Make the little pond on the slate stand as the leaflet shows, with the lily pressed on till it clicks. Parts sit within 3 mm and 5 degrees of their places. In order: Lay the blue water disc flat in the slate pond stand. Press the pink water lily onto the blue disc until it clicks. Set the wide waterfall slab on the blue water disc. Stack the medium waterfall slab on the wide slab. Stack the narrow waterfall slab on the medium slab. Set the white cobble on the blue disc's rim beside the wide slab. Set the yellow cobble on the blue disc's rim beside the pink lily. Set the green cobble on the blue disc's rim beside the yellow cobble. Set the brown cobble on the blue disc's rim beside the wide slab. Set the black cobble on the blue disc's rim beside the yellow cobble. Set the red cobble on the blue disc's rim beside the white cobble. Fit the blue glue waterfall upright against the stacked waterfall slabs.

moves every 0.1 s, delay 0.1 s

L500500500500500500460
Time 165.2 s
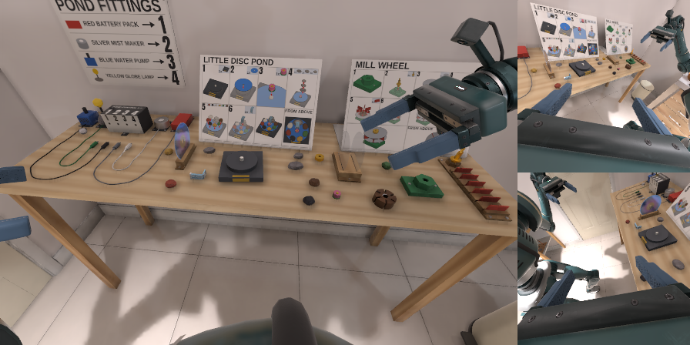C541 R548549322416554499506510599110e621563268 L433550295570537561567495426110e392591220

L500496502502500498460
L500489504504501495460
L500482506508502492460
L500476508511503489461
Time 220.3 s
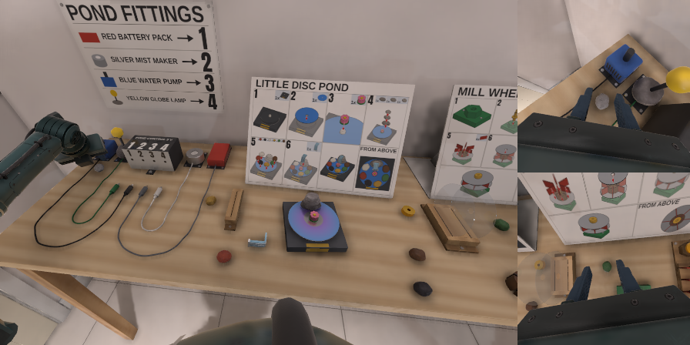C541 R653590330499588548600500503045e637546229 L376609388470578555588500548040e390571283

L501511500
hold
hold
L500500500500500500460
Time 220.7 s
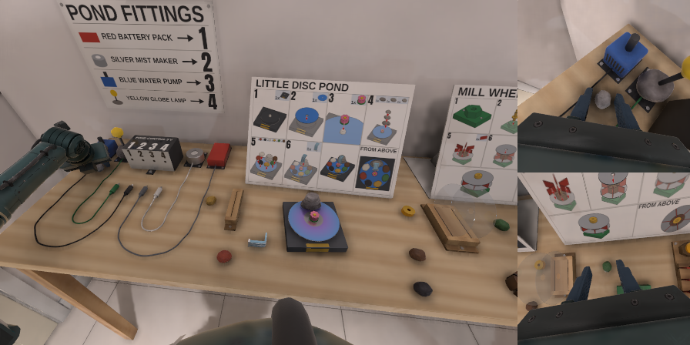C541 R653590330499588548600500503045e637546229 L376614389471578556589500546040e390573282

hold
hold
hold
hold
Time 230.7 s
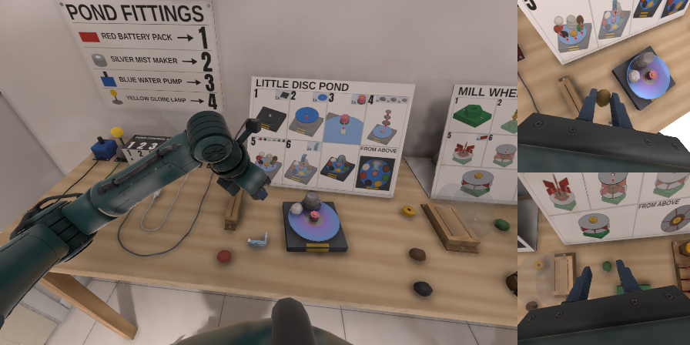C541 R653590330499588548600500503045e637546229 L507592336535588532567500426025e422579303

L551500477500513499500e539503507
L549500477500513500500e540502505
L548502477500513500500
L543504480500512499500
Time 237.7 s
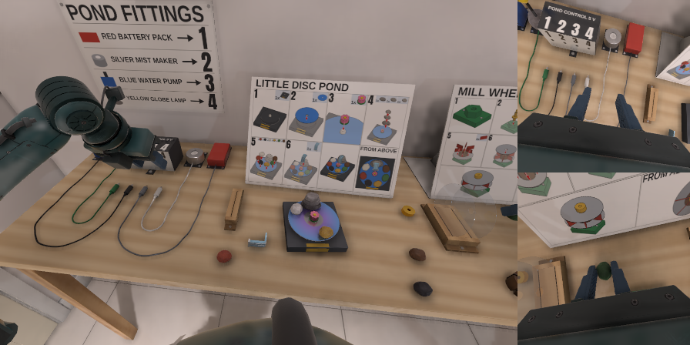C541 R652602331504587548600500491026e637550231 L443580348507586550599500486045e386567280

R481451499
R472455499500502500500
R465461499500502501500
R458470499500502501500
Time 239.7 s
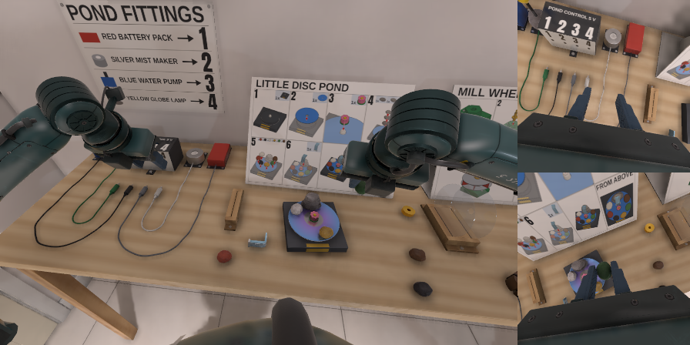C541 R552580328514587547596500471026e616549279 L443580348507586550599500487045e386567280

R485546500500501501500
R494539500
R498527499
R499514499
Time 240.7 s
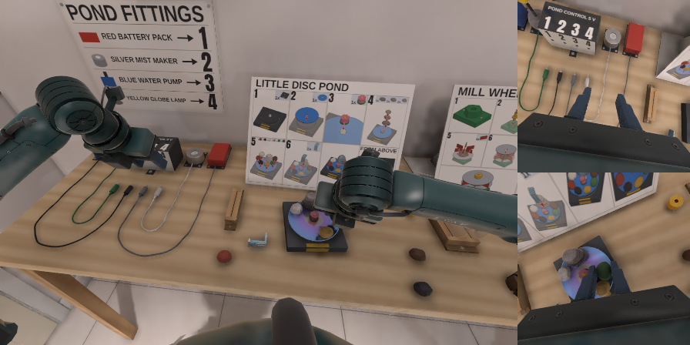C541 R546600328515588546595500469026e611559282 L443580348507586550599500486045e386567280

R501515501
R501511500500499500500
R500506500
R500502500500500500510
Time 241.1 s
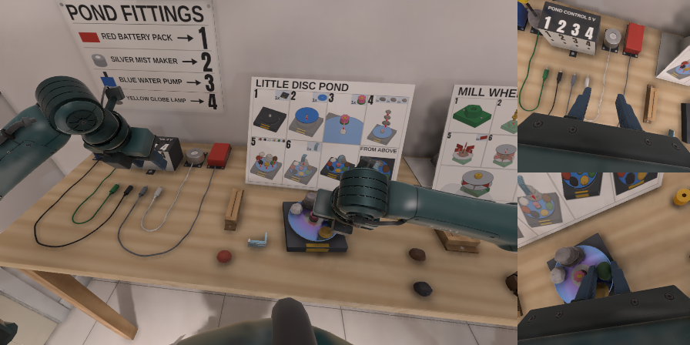C541 R547606328514588546596500471026e611562280 L443580348507586550599500486045e386567280

R500501500500500500508
hold
hold
hold
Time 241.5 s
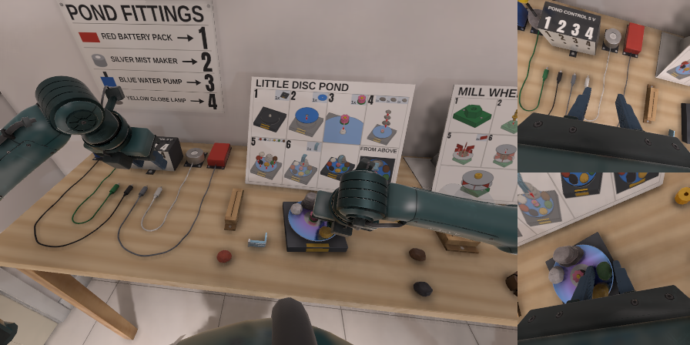C541 R547606328514587546596500471034e611562280 L443580348507586550599500486045e386567280

hold
R500488500
R501477499500501500500
R509480497500507500500
R518490494499514500506
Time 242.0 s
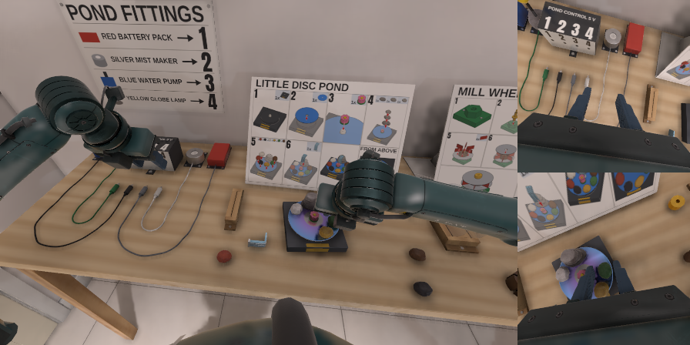C541 R547600328515587546595500469034e611560281 L443580348507586550599500486045e386567280

R522497492499518500500
R523499491500519500500e509492495
R523500491500519500500e511482496
R523500491499519501500e509481496
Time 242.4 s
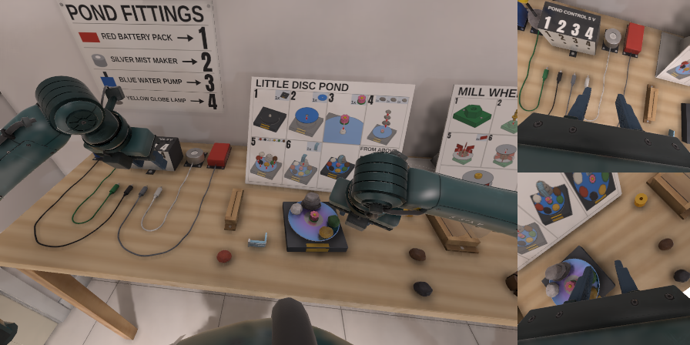C541 R557599324526588541583501445040e614558279 L443580348507586550599500486045e386567280

R523500491499518501500e509485494
R523500491499518500500e509486494
R522500491499518500500e508482495
R522500491500519500500e508484494
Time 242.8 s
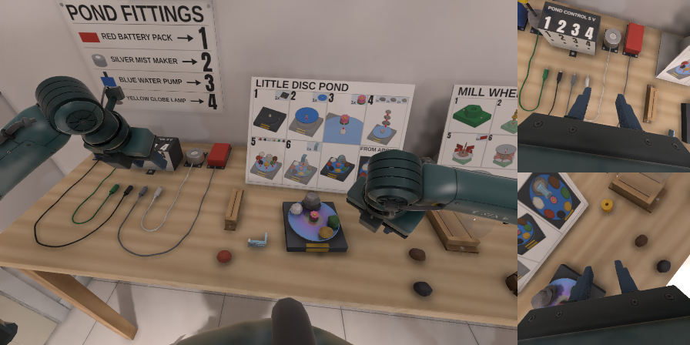C541 R567599320535588531565501424040e618551277 L443580348507586550599500486045e386567280

R523499491500519500500e509485492
R523500490499519501500e508489491
R522500490499518501500
R521500490499518500500
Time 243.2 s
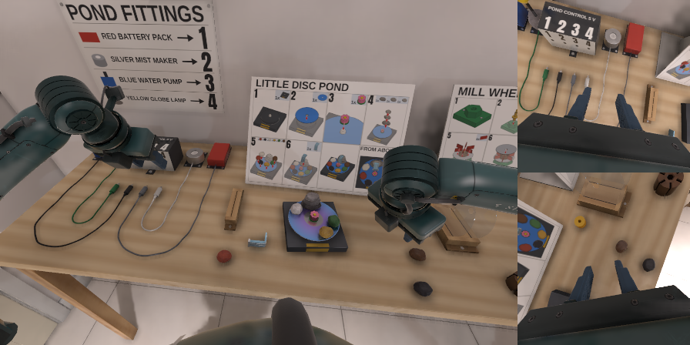C541 R577599316542589519540501409040e621544273 L443580348507586550599500486045e386567280

R521500491499519500500e507494491
R521500491500518500500e508489490
R521503490500518501500
R519508491499517501500
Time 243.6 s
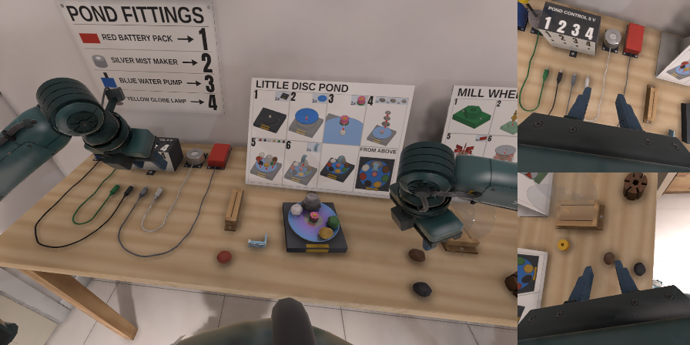C541 R586599312545589507514501401040e625542269 L443580348507586550599500486045e386567280

R513514495499511500500
R506519497
R501513499500501500500
R500504500
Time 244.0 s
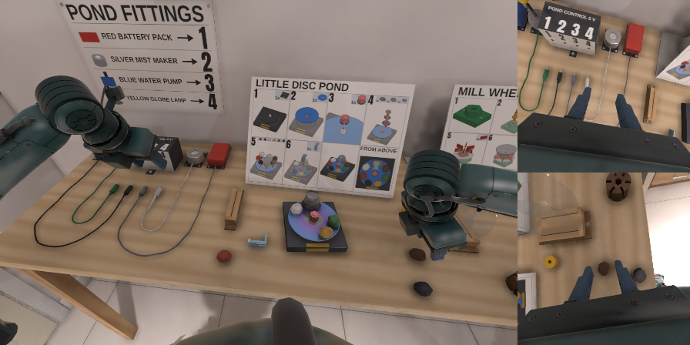C541 R591605309545589499500499400040e627544266 L443580348507586550599500486045e386567280

hold
R500500500
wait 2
R500511502500501500500
R501522503500503500500
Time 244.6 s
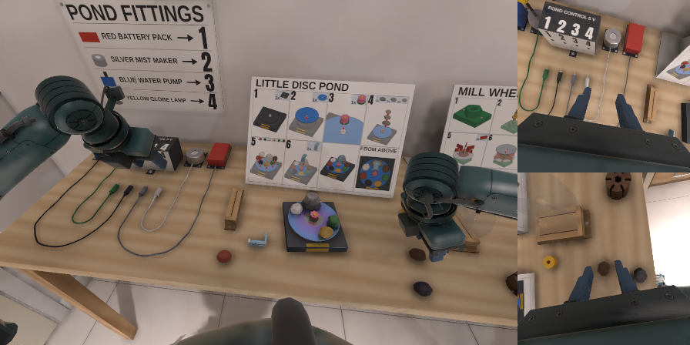C541 R591606310545589500500500400040e627545266 L443580348507586550599500486045e386567280

R501524503
R501519502500501500500
R500511501
hold
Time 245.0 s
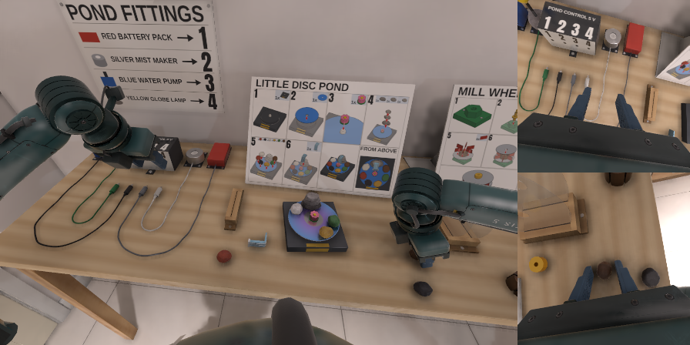C541 R592615311545589498497500400040e625548267 L443580348507586550599500486045e386567280

hold
R500499500500500500460
hold
hold
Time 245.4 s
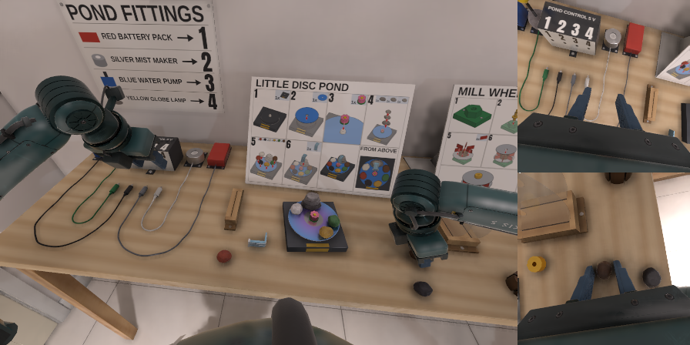C541 R591615311545589498497500400031e625549267 L443580348507586550599500486045e386567280

hold
hold
hold
R500488500
R499476501500499500500
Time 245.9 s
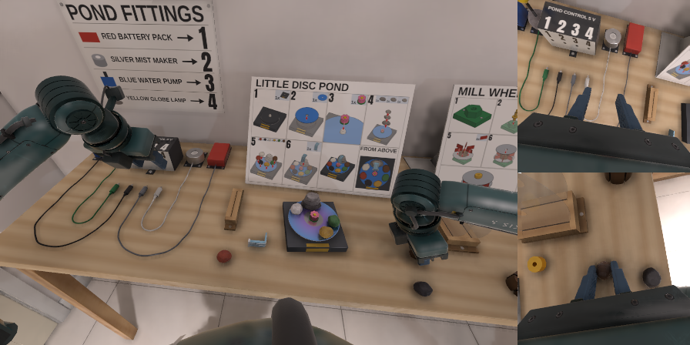C541 R591615311545589498497499400026e625549267 L443580348507586550599500486045e386567280

R497470505500494500500
R496471510500488500500e500484502
R495482514500484500500
R494493516500483499500
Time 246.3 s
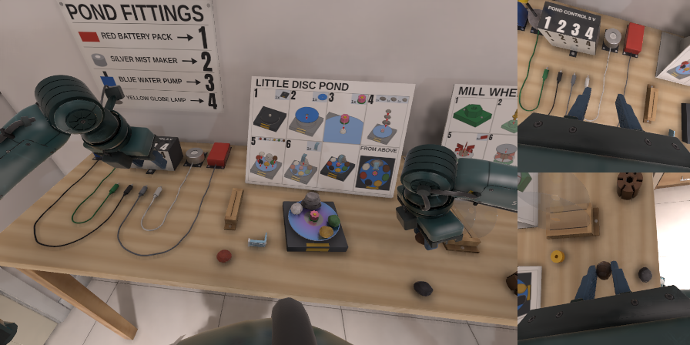C541 R590602314545589504509500400026e626543267 L443580348507586550599500486045e386567280

R494499516500482499500
R493500516501482500500
R492500516501481501500
R492499515500481500500
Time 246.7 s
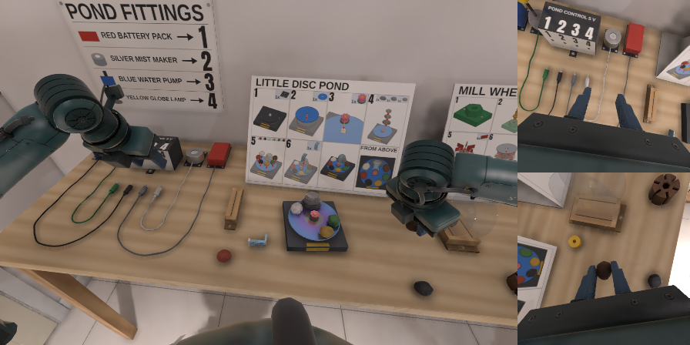C541 R587601321542589516536500407026e625542269 L443580348507586550599500486045e386567281

R492499515500482500500
R491499515500482500500
R489499514501482500500
R488500512501481500500
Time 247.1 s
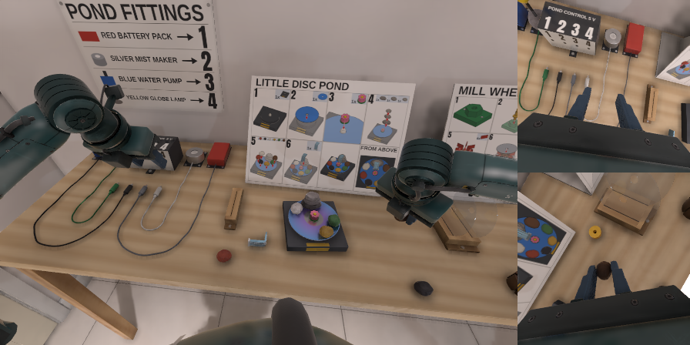C541 R583601328536589527560500420026e625541269 L443580348507586550599500486045e386567281

R488500511500481500500
R488499511500482500500e498496502
R486499511501482500500e499494502
R485499510501482500500e498497502
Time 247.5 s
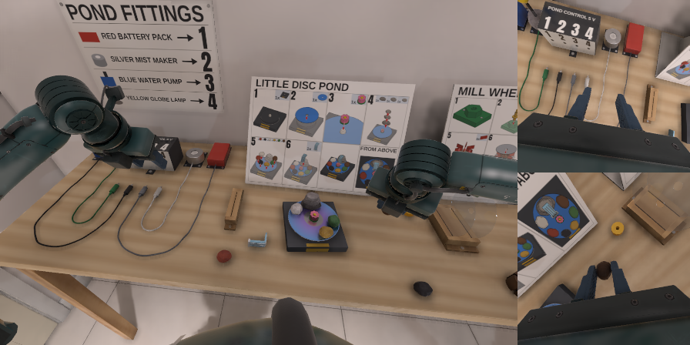C541 R578602333527589536580500440026e624542270 L443580348507586550599500486045e386567280

R485500509500482500500
R484499508500481500500
R484500507500481500500
R484499506500482500500
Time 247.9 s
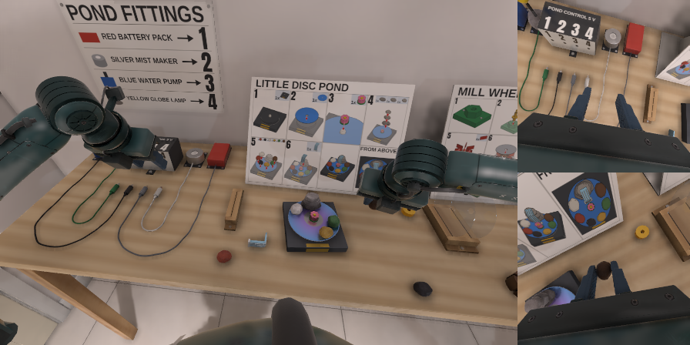C541 R571601337516589543594500465026e624541271 L443580348507586550599500486045e386567280

R484499505500482500500
R484499504500482500500
R484500503500482500500
R484499502500482501500
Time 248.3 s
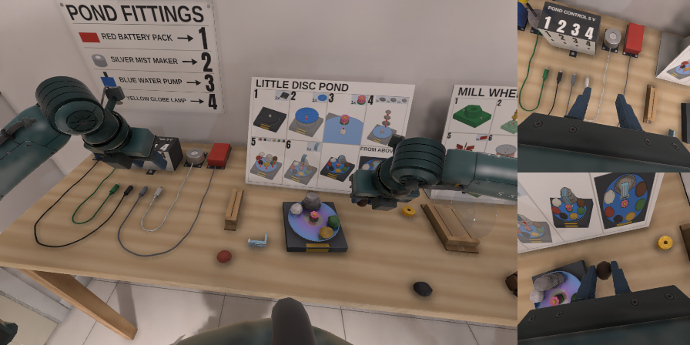C541 R564601339504589545600499492026e623541271 L443580348507586550599500486045e386567280

R484499501500482501500
R484499500500482500500e500496502
R483499499501481500500
R483499498500481500500
